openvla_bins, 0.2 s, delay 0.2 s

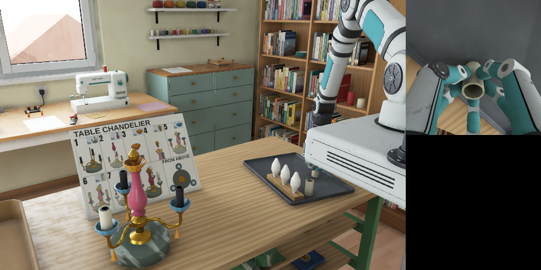R 456 126 1341, 0 94 34, -31 -32 89, 23, tips 0 -19 145, 18 -6 144, 11 16 145, -12 16 145, -19 -6 144. Base. Camera 628, -1 -94 -34

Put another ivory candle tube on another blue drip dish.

127 113 122 128 128 128 13 128 128 128 128 128 128 128 128 128 128 128 128 128 128 128 128 128 128
